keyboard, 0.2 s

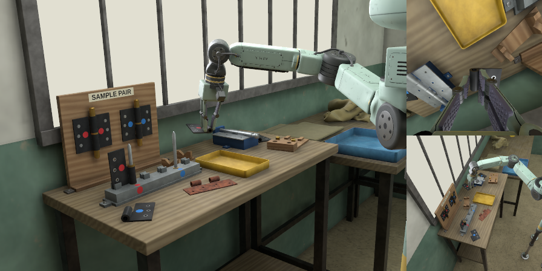R 6 286 1303, -16 97 17, -95 -10 -31, 19. Base. Camera 390, -1 24 97, 100 4 0

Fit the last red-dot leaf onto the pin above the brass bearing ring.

> a5 r21 s9 i1 e7 j4 x19
